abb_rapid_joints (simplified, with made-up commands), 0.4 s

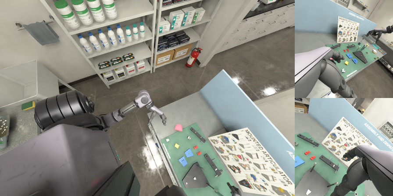R joints -21 44 119 26 -55 23, 400 -420 249, 0 0 -100, 100 0 0, 96, tips 15 -12 123, 26 105 124, 5 106 125, -11 40 66, -27 38 59. L joints -14 6 120 60 -90 8, 298 94 245, -50 -67 -55, -86 47 21, 96, tips 15 12 123, 26 -105 124, 5 -106 125, -16 -106 122, -40 -102 103. Torso joints 752. Base. Head 58 68. Camera 190 49 961, 20 32 -93, 85 -53 0
T_ROB_R: MoveAbsJ [-21.3,43.6,118.5,25.9,-55.5,23.3], v10, fine, tool0;
T_ROB_R: g_MoveTo 96.0;
T_ROB_R: Set_thumb [15.0,-12.3,123.0];
T_ROB_R: Set_index [25.9,105.5,124.4];
T_ROB_R: Set_middle [5.0,106.4,125.3];
T_ROB_R: Set_ring [-11.3,40.0,66.5];
T_ROB_R: Set_little [-27.1,37.7,59.5];
T_ROB_L: MoveAbsJ [-14.0,5.9,120.0,60.0,-90.0,7.8], v10, fine, tool0;
T_ROB_L: g_MoveTo 96.0;
T_ROB_L: Set_thumb [15.0,12.0,123.1];
T_ROB_L: Set_index [25.9,-105.5,124.4];
T_ROB_L: Set_middle [5.0,-106.2,125.3];
T_ROB_L: Set_ring [-16.1,-106.3,121.7];
T_ROB_L: Set_little [-39.7,-102.0,103.2];
Set_torso [752.3];
Set_base [0.0,0.0,0.0];
Set_head [58.0,67.7];

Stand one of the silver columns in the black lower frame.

T_ROB_R: MoveAbsJ [-21.5,43.7,118.5,25.9,-55.2,23.5], v100, fine, tool0;
T_ROB_R: Set_thumb [15.0,-12.0,123.1];
T_ROB_R: Set_index [25.9,105.4,124.4];
T_ROB_R: Set_middle [5.0,106.3,125.3];
T_ROB_R: Set_ring [-11.2,40.0,66.4];
T_ROB_R: Set_little [-26.9,37.6,59.6];
T_ROB_L: MoveAbsJ [-14.0,5.9,120.0,60.0,-90.1,7.8], v30, fine, tool0;
T_ROB_L: Set_index [25.9,-105.4,124.4];
Set_base [1.4,-16.4,4.3];
